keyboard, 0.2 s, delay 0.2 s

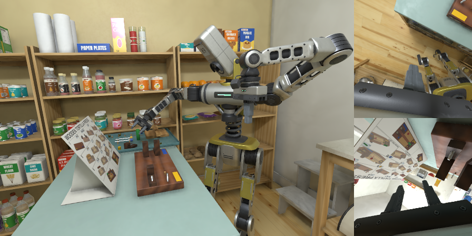R -250 275 1050, -27 22 -94, 79 61 -9, 44. L 251 151 648, 0 100 0, -43 0 90, 0. Base. Camera 439, -1 20 98, 100 4 0

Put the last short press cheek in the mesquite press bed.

R> a17 f2 w15 i5 e11 l7
